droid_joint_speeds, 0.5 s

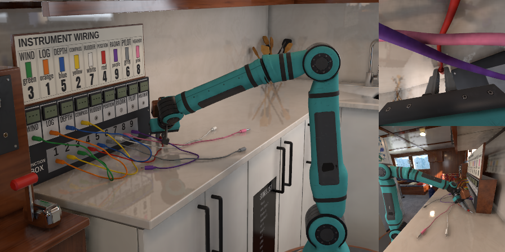R joints -15 -2 114 -58 54 92, 747 22 17, 54 -55 -64, 71 70 -1, 13. Camera -210 1647 541, 44 -86 -25, -89 -45 -2

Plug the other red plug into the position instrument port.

[-0.01, -0.02, -0.04, 0.04, 0.04, -0.06, 1.00]
